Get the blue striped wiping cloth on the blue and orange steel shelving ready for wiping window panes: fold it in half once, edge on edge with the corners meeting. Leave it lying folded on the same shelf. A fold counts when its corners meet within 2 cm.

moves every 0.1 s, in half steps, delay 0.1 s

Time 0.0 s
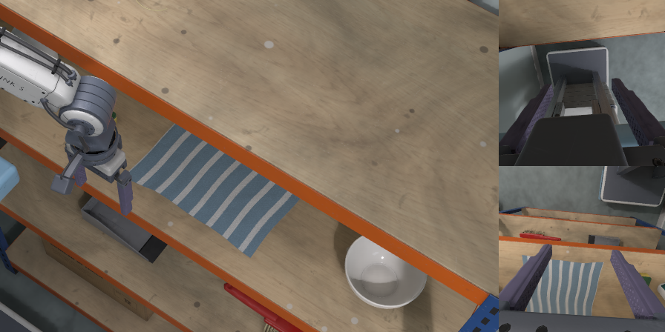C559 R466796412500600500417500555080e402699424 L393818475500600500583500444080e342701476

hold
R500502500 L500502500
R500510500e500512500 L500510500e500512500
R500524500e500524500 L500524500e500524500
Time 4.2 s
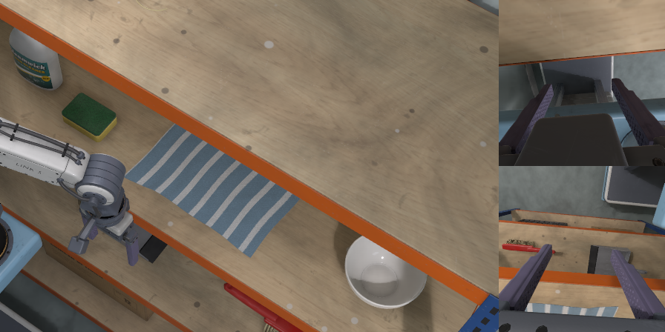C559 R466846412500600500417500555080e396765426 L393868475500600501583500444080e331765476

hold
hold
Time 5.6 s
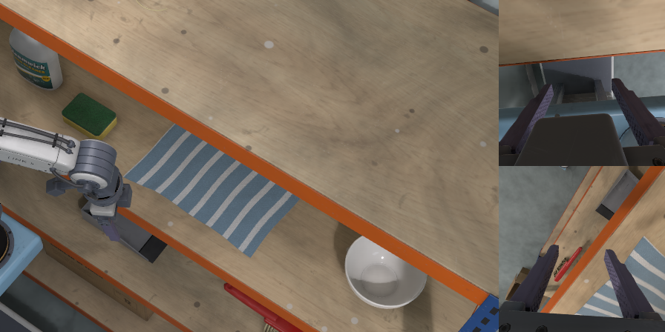C559 R467847428509599513515486598058e391768426 L393868475500600501583500444080e329768476

R503502542519584507496
R503500542521584508500
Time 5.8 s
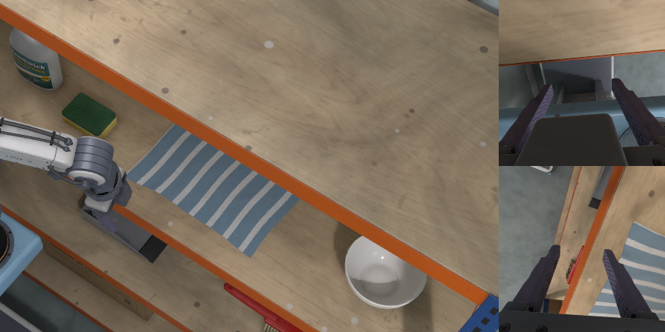C559 R467847432511598516540481590054e390768426 L393868475500600501583500444080e329768476

R503500542520582510497
R503500542522582511500
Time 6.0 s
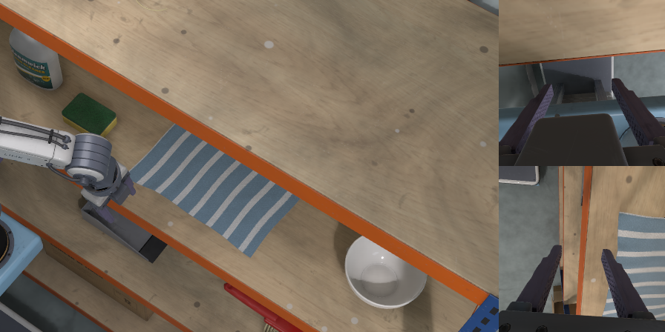C559 R468847436513597519562477575051e389768425 L393868475500600501583500444080e329768476

R503500542523582512496
R503502542523582512500
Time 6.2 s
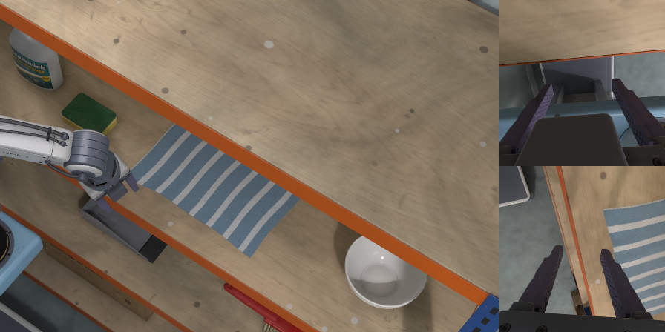C559 R468847440515597522579476556047e388768425 L393868475500600501583500444080e329768476

R502502543524582515496
R503500542524580515500
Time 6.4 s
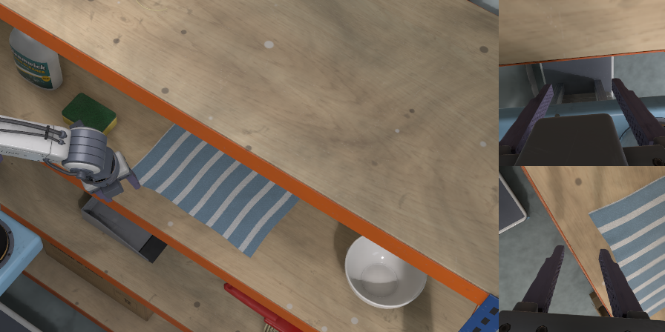C559 R468848443517596524591476532043e387768425 L393868475500600501583500444080e329768476

R503500542526580516497
R503500542527580517500
